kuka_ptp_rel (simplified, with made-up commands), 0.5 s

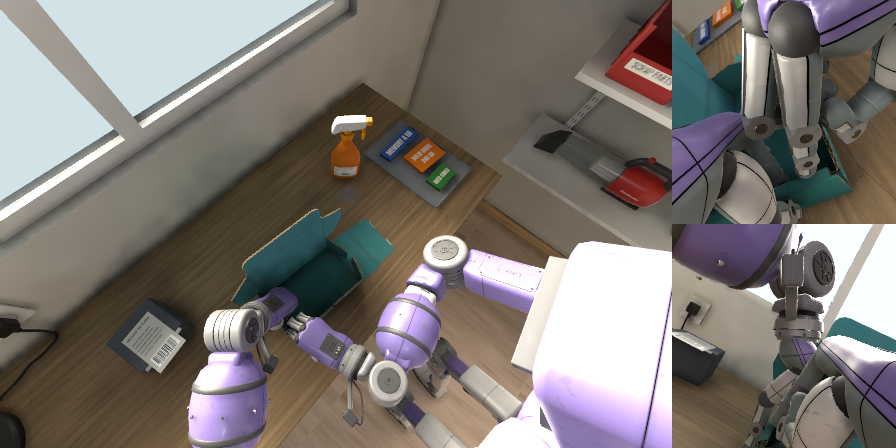R joints 91 -6 -93 108 -20 -95 87, 450 227 889, 61 28 -74, 73 15 66, 0, tips 21 44 80, 17 48 125, 6 43 75, -10 40 66. L joints 91 58 -56 101 90 -80 -40, 496 229 834, -3 21 -98, -22 95 21, 0, tips 15 -33 123, 17 -51 123, 7 -46 62, -10 -43 56. Torso joints 328. Base. Camera 359 191 1577, 30 -27 -92, -64 -77 1

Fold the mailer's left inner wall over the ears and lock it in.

R: PTP_REL {A1 -2.62, A2 0.07, A3 0.28, A4 -1.01, A5 -2.41, A6 1.22, A7 -1.00}
L: PTP_REL {A1 -0.12, A2 -0.02, A3 -0.05, A4 -0.05, A5 -0.06, A6 0.10, A7 -0.05}
L: GRIP(0.0)
SET_torso({t1 1.0})
